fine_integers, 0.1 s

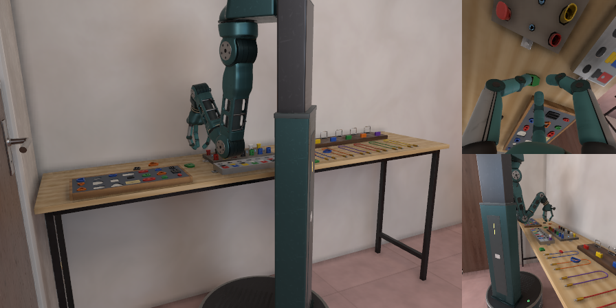R 325 -193 90, 0 1 -100, -59 81 1, 30, tips 0 -24 153, 20 11 152, -20 11 153. Base. Camera -294 1246 426, 30 -92 -24, -95 -31 -3
32498,-19329,9039,-9660,29831,115,2960,0,-2367,15268,1970,1137,15238,-1981,1144,15258,0,0,0

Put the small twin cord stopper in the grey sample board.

30484,-25872,8932,-6909,30673,-22,2960,0,-2286,15266,1935,1175,15242,-1982,1171,15257,-3,1,2
